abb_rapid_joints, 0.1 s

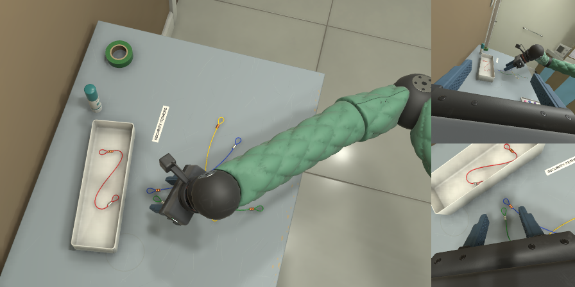R joints 56 59 -51 116 -132 88 58, 800 -378 908, 55 -13 -82, -22 -98 1, 56. L joints 68 33 -53 85 136 -54 128, 893 10 1097, -1 -100 -7, -99 0 14, 110. Torso joints 557. Camera 600 15 2251, 9 -37 -93, -97 -26 1
T_ROB_R: MoveAbsJ [56.5,59.5,-50.8,116.2,-131.5,87.7,58.2], vmax, fine, tool0;
T_ROB_R: g_MoveTo 56.2;
T_ROB_L: MoveAbsJ [68.1,32.8,-53.4,85.4,135.8,-53.6,127.7], vmax, fine, tool0;
T_ROB_L: g_MoveTo 110.0;
Set_torso [557.3];

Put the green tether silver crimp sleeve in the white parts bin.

T_ROB_R: MoveAbsJ [55.5,59.4,-51.3,116.5,-132.7,87.3,59.2], vmax, fine, tool0;
